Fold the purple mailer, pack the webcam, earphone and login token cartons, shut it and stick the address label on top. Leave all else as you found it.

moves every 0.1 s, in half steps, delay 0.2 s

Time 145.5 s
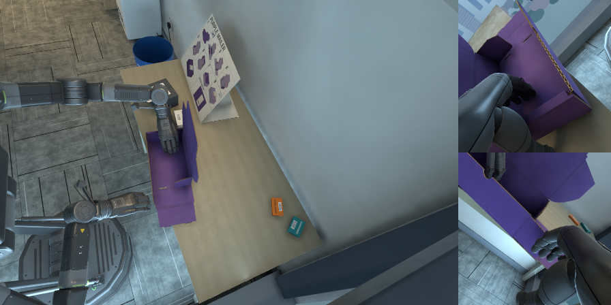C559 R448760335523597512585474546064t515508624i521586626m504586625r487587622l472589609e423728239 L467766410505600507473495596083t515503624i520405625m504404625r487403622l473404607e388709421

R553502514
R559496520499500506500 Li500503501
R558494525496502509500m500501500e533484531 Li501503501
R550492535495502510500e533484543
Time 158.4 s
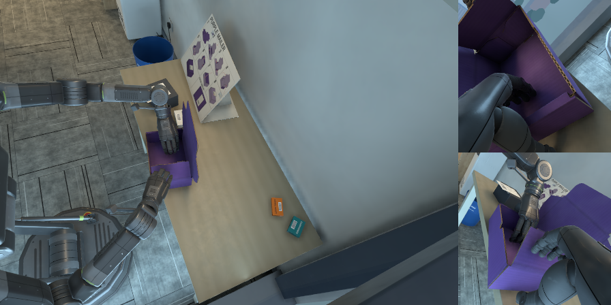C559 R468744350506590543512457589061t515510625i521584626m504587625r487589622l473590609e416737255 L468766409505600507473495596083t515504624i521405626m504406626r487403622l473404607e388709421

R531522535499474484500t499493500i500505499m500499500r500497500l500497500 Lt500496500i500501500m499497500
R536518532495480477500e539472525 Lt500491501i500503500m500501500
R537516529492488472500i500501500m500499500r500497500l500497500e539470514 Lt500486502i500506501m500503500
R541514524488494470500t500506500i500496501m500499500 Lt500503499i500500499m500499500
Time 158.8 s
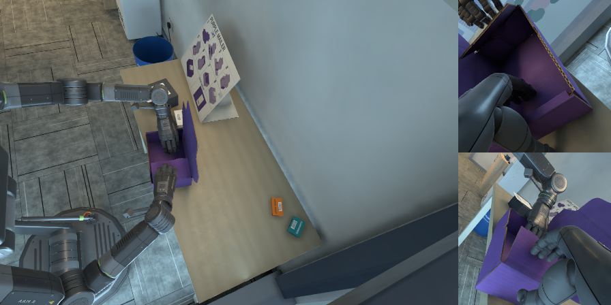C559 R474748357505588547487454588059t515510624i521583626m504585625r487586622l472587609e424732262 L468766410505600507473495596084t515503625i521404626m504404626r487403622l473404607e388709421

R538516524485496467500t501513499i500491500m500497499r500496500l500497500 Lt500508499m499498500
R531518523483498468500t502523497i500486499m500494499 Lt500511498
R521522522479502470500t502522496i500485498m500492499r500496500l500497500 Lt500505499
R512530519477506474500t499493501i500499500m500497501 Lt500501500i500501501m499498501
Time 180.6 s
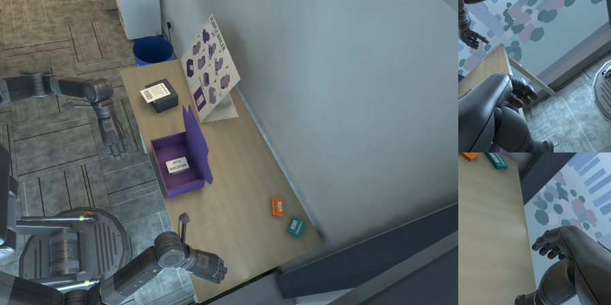C559 R515745281504600493599495486074t515502625i521591626m504591625r487592621l473593608e428727247 L424737382500600500462500592067t515494624i521412625m504412626r488411622l473411609e351716432

hold
B503499501
B511497507
B523494514
B535492522
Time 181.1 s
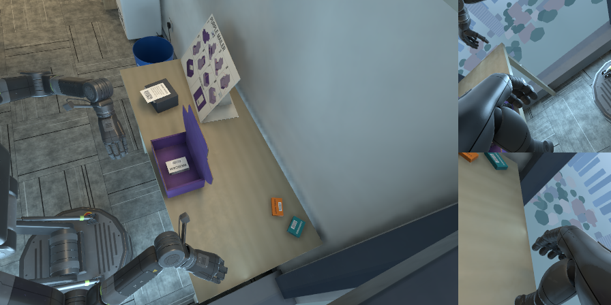C559 R515745281504600493599495486074t515502625i521591626m504591625r487592621l473593608e429727247 L424737382500600500462500592067t515494624i521412625m504412626r488411622l473411609e351716433

B545490527
B552488532
B557487535
B559487536
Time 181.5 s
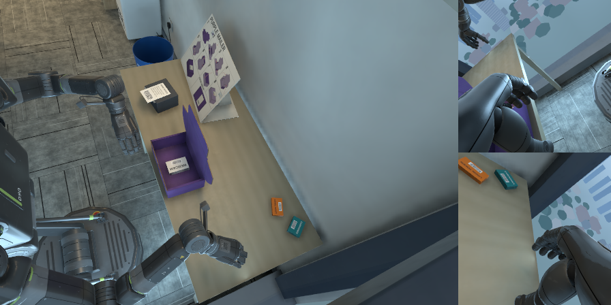C559 R535745295505600493600495493074t515502625i521591626m504591625r487592621l473593608e447727253 L436737389500600500455500589067t515494624i521412625m504412626r488411622l473411609e359716433

B558487535
B553488533
L497498499 B547489530
B539491525
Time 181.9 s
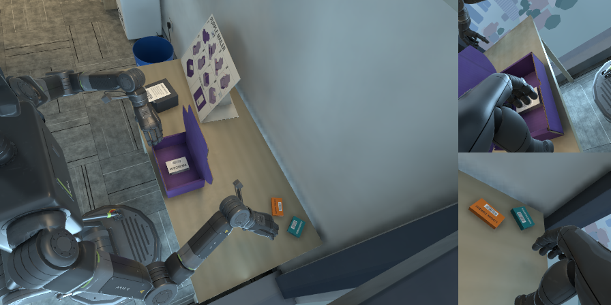C559 R563745317505600494600495504074t515502625i521591626m504591625r487592621l473593608e479727266 L454737400500600500445500584067t515494624i521412625m504412626r488411622l473411609e372716436

B530493518
B517496510
hold
hold
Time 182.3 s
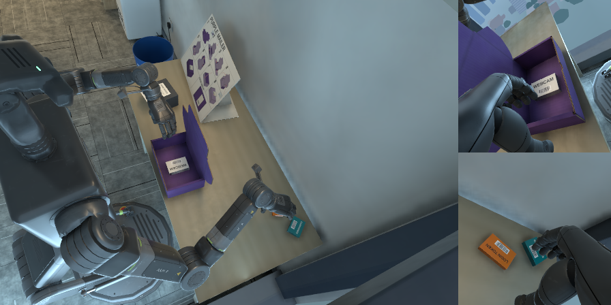C559 R577745332505600494599495511074t515502625i521591626m504591625r487592621l473593608e501727277 L464737407500600500440500580067t515494624i521412625m504412626r488411622l473411609e380716438

hold
hold
hold
hold
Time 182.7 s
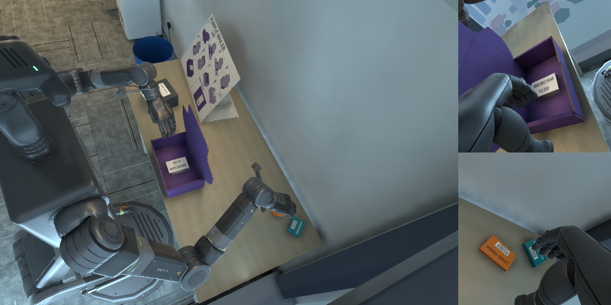C559 R577744333506600494599495511074t515502625i521591626m504591625r487592621l473593608e502727278 L463737408500600500440500580067t515494624i521412625m504412626r488411622l473411609e381716439

hold
hold
hold
hold
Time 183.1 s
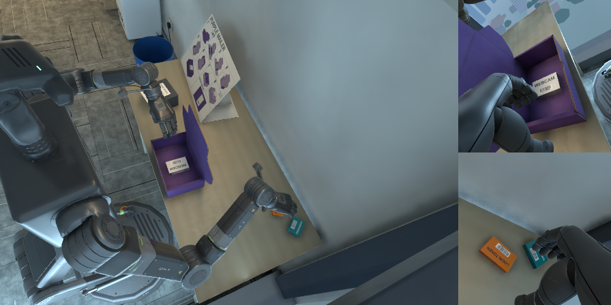C559 R578745334505600494599495511074t515502625i521591626m504591625r487592621l473593608e502727279 L464737408500600500440500580067t515494624i521412625m504412626r488411622l473411609e381716439

R536504471503524501500
R571510444507548503500
R585512436508560505500
R579512449507558503500
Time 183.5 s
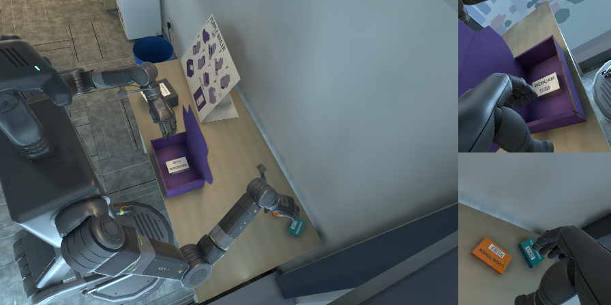C559 R580745332505600494600495505074t515502625i521591626m504591625r487592621l473593608e503727279 L464737408500600500440500580067t515494624i521412625m504412626r488411622l473411609e381716439

R577516476506556501500
R574522502506550501500
R551516511504536500500
R521506508
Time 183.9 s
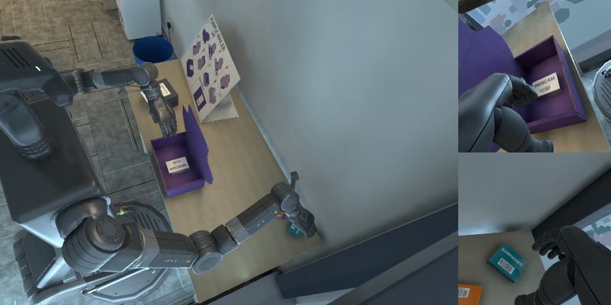C559 R599749322500600499592500460074t515502625i521591626m504591625r487592621l473593608e510719288 L464737408500600500440500580067t515494624i521412625m504412626r488411622l473411609e381716439

hold
R499496498
hold
R499504498
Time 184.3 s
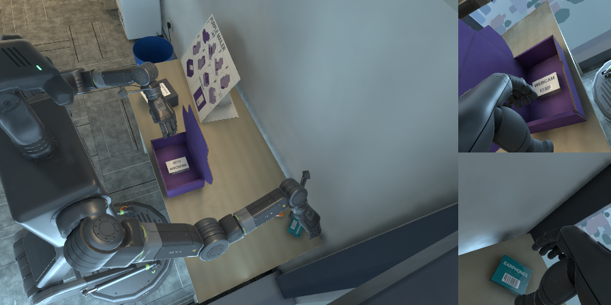C559 R604751323500600500587500450074t515502625i521591626m504591625r487592621l473593608e514713296 L464737408500600500440500580067t515494624i521412625m504412626r488411622l473411609e381716439

R499524498
R499542498
R499550498500498500500
R499548498
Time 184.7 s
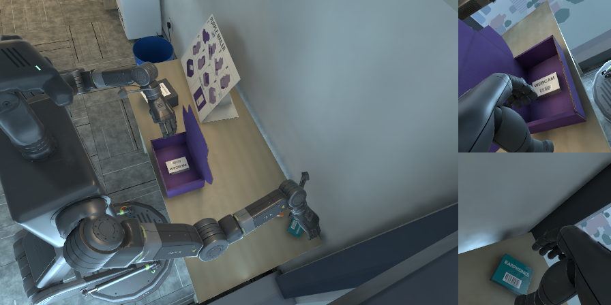C559 R604753323500600500587500450074t515502625i521591626m504591625r487592621l473593608e514713296 L464737408500600500440500580067t515494624i521412625m504412626r488411622l473411609e381716439

R497544499
R497536499
R499520498500500500500
hold
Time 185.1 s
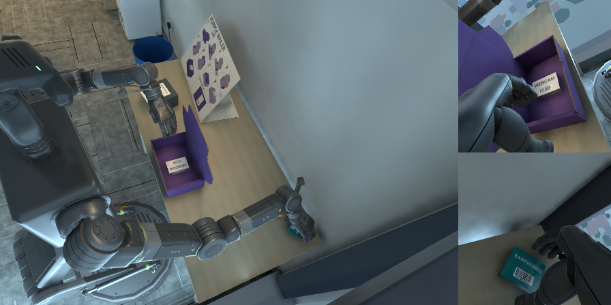C559 R604764323500600500587500451074t515502625i521591626m504591625r487592621l473593608e513714297 L464737408500600500440500580067t515494624i521412625m504412626r488411622l473411609e381716439

hold
Rt500502500i500497500m500496500r500495500l500492502
Rt500503500i500496500m500495500r500494500l500490502
Rt500503500i500496500m500495500r500494500l500492501
Rt500503500i500496500m500495500r500495500l500496500
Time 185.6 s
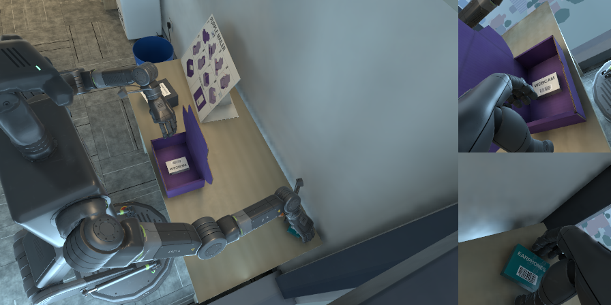C559 R604767323500600500587500451073t515502625i521590626m504590625r487591621l473591608e512714297 L464737408500600500440500580067t515494624i521412625m504412626r488411622l473411609e381716439

Rt500503500i500496500m500495500r500495500l500496500
Rt500503500i500496500m500495500r500495500l500496500
Rt500504500i500495500m500495500r500495500l500496500
Rt500504500i500495500m500495500r500495500l500496500
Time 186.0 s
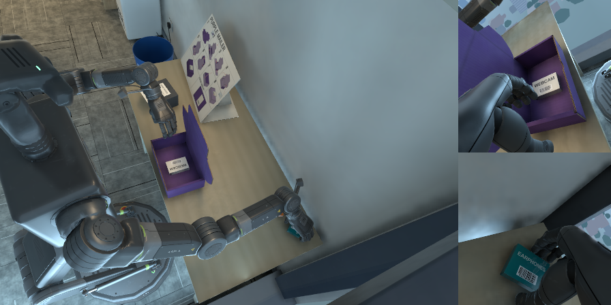C559 R604767323500600500587500451063t515506625i521585626m504583625r487583621l473582609e512714297 L464737408500600500440500580067t515494624i521412625m504412626r488411622l473411609e381716439

Rt500504500i500495500m500495500r500495500l499496500
Rt500504500i500495500m500495500r500495500l499496500
Rt500505500i500495500m500495500r500495500l500496500
Rt500500499i500495500m499500500r500495500l500495500
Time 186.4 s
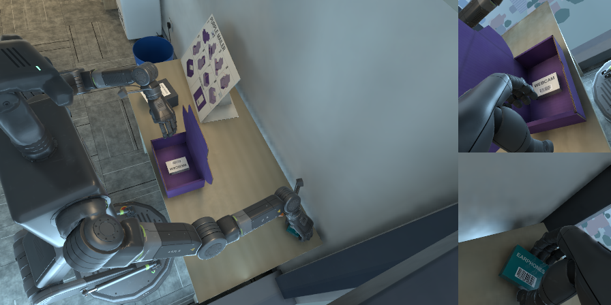C559 R604767323500600500587500451053t515511625i521579626m504577625r487577621l473576609e512714297 L464737408500600500440500580067t515494624i521412625m504412626r488411622l473411609e381716439

Rt500501500i500499500m500499500r500501500l500498500
Rt500507499i500498499r501500500
Rt500512499i500497499m500497499
Rt500510499r500499500
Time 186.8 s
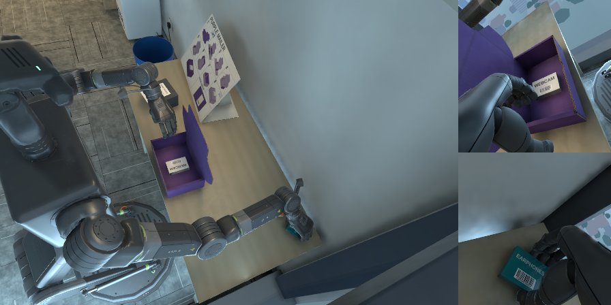C559 R604767323500600500587500451050t515510624i521575626m504575626r487573622l472571609e512714297 L464737408500600500440500580067t515494624i521412625m504412626r488411622l473411609e381716439

Rt500510499i500494499m500496499l500499500
hold
Rr500498500
hold
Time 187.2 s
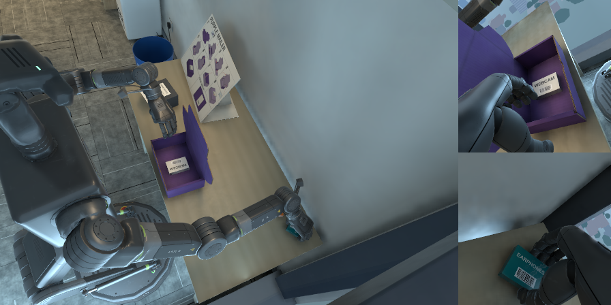C559 R604767323500600500587500451048t515512624i521575625m504575625r488574622l472571609e512714297 L464737408500600500440500580067t515494624i521412625m504412626r488411622l473411609e381716439

hold
hold
hold
R498496501
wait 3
R499474498
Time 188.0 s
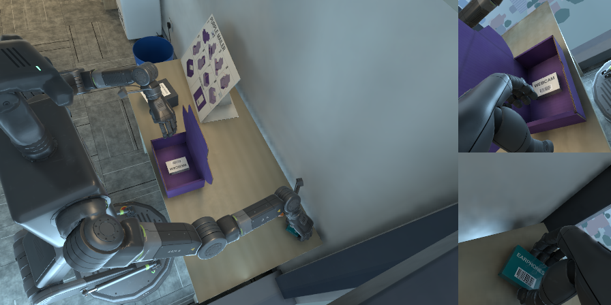C559 R604767323500600500587500451048t516512624i521575625m504575625r488574622l472571609e512714297 L464737408500600500440500580067t515494624i521412625m504412626r488411622l473411609e381716439

R499446498500498500500
R499414498502490496500
R498396497503480493500
R496386498502476492500e509498461
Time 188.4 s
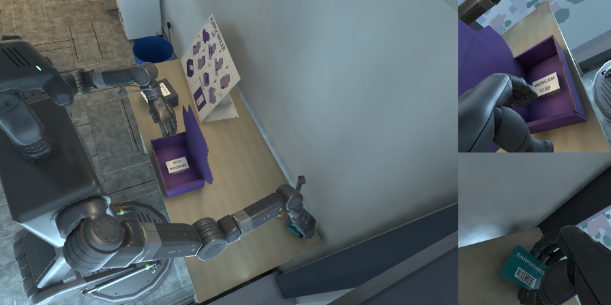C559 R604759323500600500588500452048t516512624i521575625m504575625r488574622l472571609e513714296 L464737408500600500440500580067t515494624i521412625m504412626r488411622l473411609e381716439

R498382497502474492500
R497384499503474493500
R497382499503474493500
R496382500504474491500
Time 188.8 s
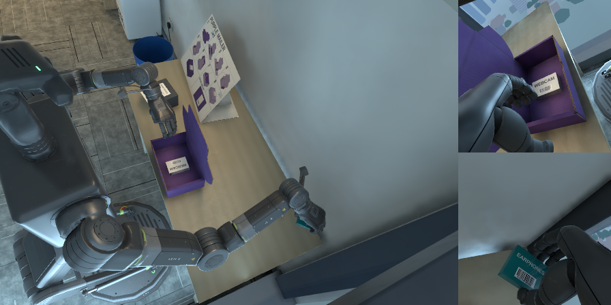C559 R604736323506600502595495468048t516512624i521575625m504575625r488574622l472571609e514714289 L464737408500600500440500580067t515494624i521412625m504412626r488411622l473411609e381716439

R491386501504474491500
R475390506504472491500
R456396513504468491500
R432416523501464490500
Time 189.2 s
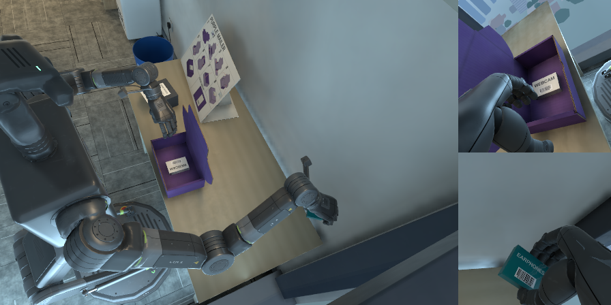C559 R603712324511599506599489487048t516512624i521575625m504575625r488574622l472571609e518709286 L464737408500600500440500580067t515494624i521412625m504412626r488411622l473411609e381716439

R414434532498460489500
R401460537496462490500
R396476541495464491500
R391486541496466493500
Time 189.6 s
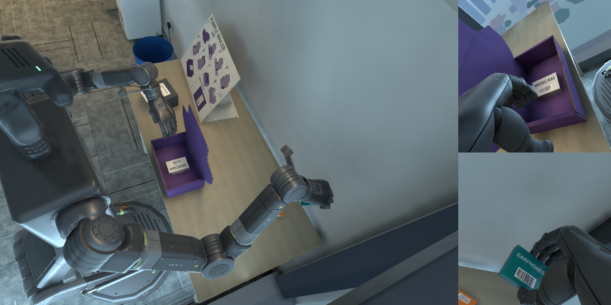C559 R589696329517598510597481513048t516512624i521575625m504575625r488574622l472571609e518709283 L464737408500600500440500580067t515494624i521412625m504412626r488411622l473411609e381716439

R390488542498466492500
R391490544498466492500e485520502
R389490545497466495500
R392490545497468495500t499510500i500495500r500498499
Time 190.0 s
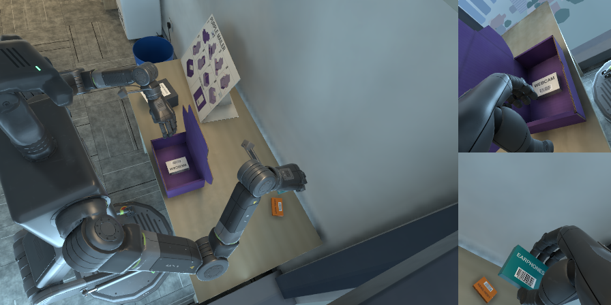C559 R570693337521597511591476534048t516512624i521575625m504575625r488574622l472571609e515714283 L464737408500600500440500580067t515494624i521412625m504412626r488411622l473411609e381716439

R395490546496468493500
R394490549495466496500
R397488550494468499500e512482519
R396488552493466500500e529460506
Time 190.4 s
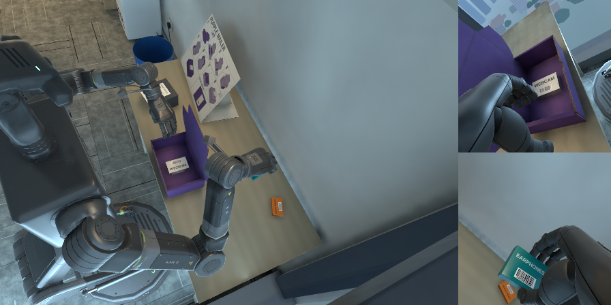C559 R545690348524596514577472558048t515512625i521575626m504574625r487574621l472571609e512717286 L464737408500600500440500580067t515494624i521412625m504412626r488411622l473411609e381716439

R400488552493466500500e539444506
R400488555491466501500e539438518
R400488555491468501500e537432529
R401488556491468501500e532426537
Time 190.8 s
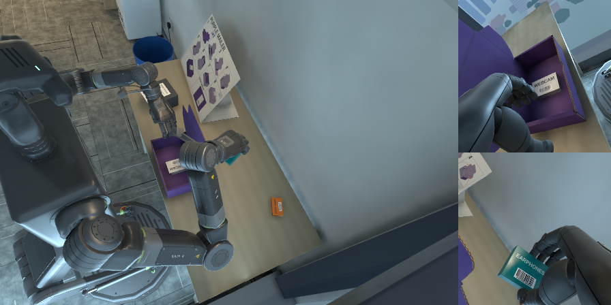C559 R523688359522597514560475576048t515512625i521575626m504574625r487574621l472571609e517710289 L464737408500600500440500580067t515494624i521412625m504412626r488411622l473411609e381716439

R401490556492468502500e526424543
R399494557491464501500e521422546
R403506555491462501500e513428544
R411532550490458504500e509450525
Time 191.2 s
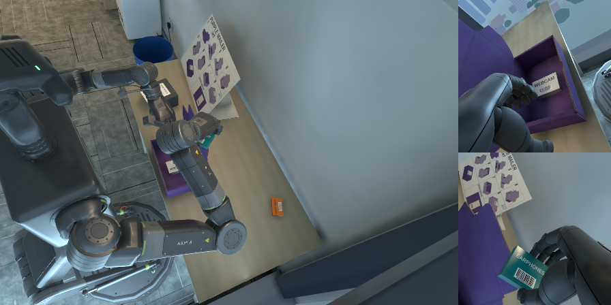C559 R505687370520597512543480588048t515512625i521575626m504574625r487574621l472571609e524695296 L464737408500600500440500580067t515494624i521412625m504412626r488411622l473411609e381716439

R426558541490456506500e497494514
R451586528489456509500e491540489
R474604516490458511500e482574471
R493612507493462511500e481582453
